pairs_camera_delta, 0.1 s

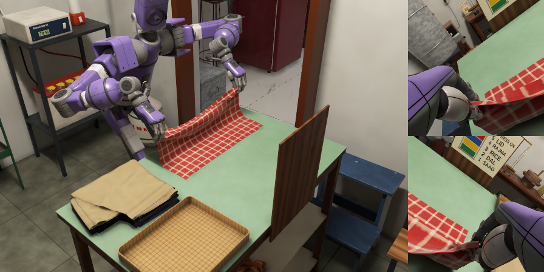R -180 -2 1545, 8 86 50, 75 28 -60, 0, tips 16 47 121, 21 58 125, 4 56 124, -13 53 121. L 150 -219 1857, 7 86 50, -75 -28 60, 0, tips 16 -50 124, 21 -64 126, 4 -60 126, -12 -51 120. Base. Camera 1766, -2 -84 -54

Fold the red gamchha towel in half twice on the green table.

R: position x=+0 y=+1 z=+1 rotation rx=+1.1 ry=-0.5 rz=+0.8 thumb thumb_x=+1 thumb_y=+7 thumb_z=-3 index index_x=-1 index_y=-9 index_z=-3 middle middle_x=+0 middle_y=-2 middle_z=-1 | L: position x=+0 y=+1 z=+1 rotation rx=+0.6 ry=-0.5 rz=+0.8 thumb thumb_x=+4 thumb_y=-33 thumb_z=-18 index index_x=-1 index_y=+22 index_z=-9 middle middle_x=+0 middle_y=+12 middle_z=-6 ring ring_x=+0 ring_y=+0 ring_z=+0 | base forward=+0 left=+0 turn_left=+0.0
